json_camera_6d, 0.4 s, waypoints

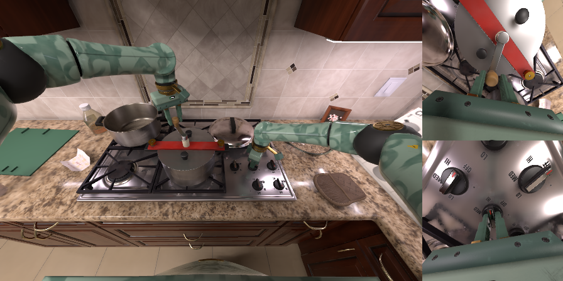R 203 114 680, -1 71 71, -51 61 -61, 13. L -142 -80 552, 0 70 71, -82 41 -40, 31. Base. Head 0 45. Camera 596, 0 -71 -71
{"right": {"position": [0.203, 0.114, 0.680], "rotation": [0.859, 0.365, -0.358, -0.511, 0.605, -0.610], "gripper": 0.013}, "left": {"position": [-0.142, -0.080, 0.552], "rotation": [0.569, 0.582, -0.580, -0.822, 0.405, -0.400], "gripper": 0.031}, "base": [0.000, 0.000, 0.000], "head": [0.001, 0.785]}

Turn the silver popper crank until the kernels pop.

{"right": {"position": [0.205, 0.112, 0.681], "rotation": [0.855, 0.368, -0.366, -0.519, 0.602, -0.608], "gripper": 0.000}, "left": {"position": [-0.162, -0.067, 0.538], "rotation": [0.821, 0.400, -0.408, -0.571, 0.580, -0.581], "gripper": 0.031}, "base": [0.000, 0.000, 0.000], "head": [0.002, 0.785]}
